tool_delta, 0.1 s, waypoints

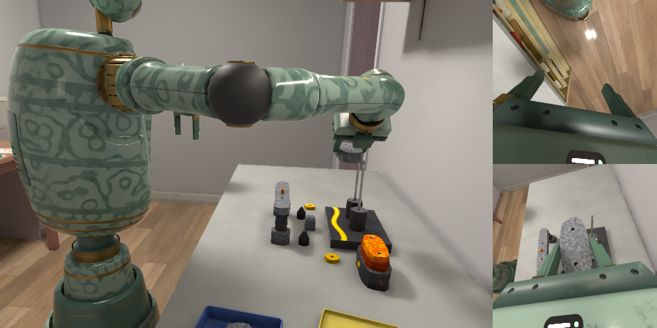R 250 173 807, 4 64 77, 100 0 -5, 54. L -219 238 1285, 0 100 0, -67 0 74, 110. Base. Camera 422, 1 26 96, 100 -2 0

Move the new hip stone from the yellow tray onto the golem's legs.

R520531527500501499494 L500501501500500502500 B501501500
